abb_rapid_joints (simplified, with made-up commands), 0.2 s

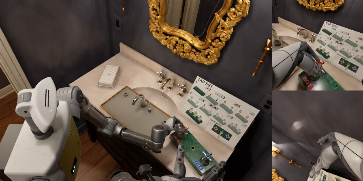R joints 60 33 -2 139 36 -101 122, 582 -146 688, 50 85 -13, 86 -51 -3, 104, tips 9 -10 133, 25 112 135, 7 113 135, -11 113 131. L joints 17 13 -23 96 -37 -87 132, 677 303 136, 76 2 -65, 3 -100 0, 7, tips 16 -34 134, 17 -64 135, 7 -49 68, -11 -47 61. Torso joints 921. Base. Camera 402 -435 1288, -1 67 -74, 100 0 -1
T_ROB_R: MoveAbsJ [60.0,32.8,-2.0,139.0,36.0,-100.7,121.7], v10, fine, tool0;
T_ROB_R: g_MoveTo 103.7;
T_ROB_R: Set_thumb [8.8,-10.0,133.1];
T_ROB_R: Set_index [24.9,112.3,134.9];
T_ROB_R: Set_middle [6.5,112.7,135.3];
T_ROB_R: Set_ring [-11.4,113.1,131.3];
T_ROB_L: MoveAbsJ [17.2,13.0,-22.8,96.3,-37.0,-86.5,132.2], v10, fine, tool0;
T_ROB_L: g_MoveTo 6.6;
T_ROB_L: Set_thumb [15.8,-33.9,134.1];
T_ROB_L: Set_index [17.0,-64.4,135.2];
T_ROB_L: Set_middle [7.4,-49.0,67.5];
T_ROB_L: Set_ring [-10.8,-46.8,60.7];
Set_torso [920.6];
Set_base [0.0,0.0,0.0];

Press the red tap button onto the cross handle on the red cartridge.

T_ROB_R: MoveAbsJ [60.0,32.8,-2.0,139.0,36.0,-100.7,121.6], v10, fine, tool0;
T_ROB_L: MoveAbsJ [17.3,12.9,-22.8,96.2,-37.0,-86.4,132.3], v10, fine, tool0;
T_ROB_L: g_MoveTo 9.0;
T_ROB_L: Set_thumb [15.6,-31.7,134.8];
T_ROB_L: Set_index [16.7,-66.9,135.3];
T_ROB_L: Set_ring [-10.8,-46.9,60.6];
